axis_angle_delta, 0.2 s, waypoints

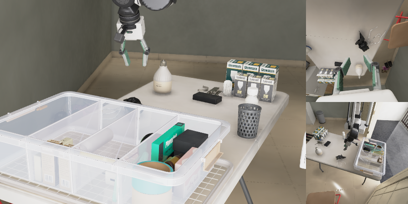R 714 46 211, 5 -38 -92, 96 27 -6, 44. Base. Camera 57 1287 538, 41 -86 -31, -90 -44 3

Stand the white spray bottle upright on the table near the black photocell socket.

position: -1.1 6.4 -0.2; rotation: -0.38 -0.67 -0.64 7.8
base: 0.0 0.0 0.0
